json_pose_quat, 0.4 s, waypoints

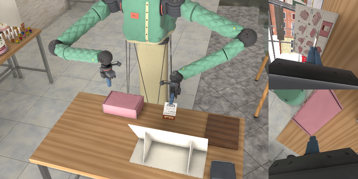R 654 -71 232, 0 0 -100, 52 85 0, 0. L 676 349 180, 96 5 -28, -28 -2 -96, 0. Base. Camera 2028 634 1346, -74 -29 -61, -32 95 -6
{"right": {"position": [0.654, -0.071, 0.232], "rotation": [0.000, 0.272, 0.962, -0.002], "gripper": 0.000}, "left": {"position": [0.676, 0.349, 0.180], "rotation": [0.435, -0.582, 0.547, -0.415], "gripper": 0.000}, "base": [0.000, 0.000, 0.000]}

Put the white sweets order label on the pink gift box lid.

{"left": {"position": [0.636, 0.205, 0.176], "rotation": [0.436, -0.566, 0.551, -0.433], "gripper": 0.001}}
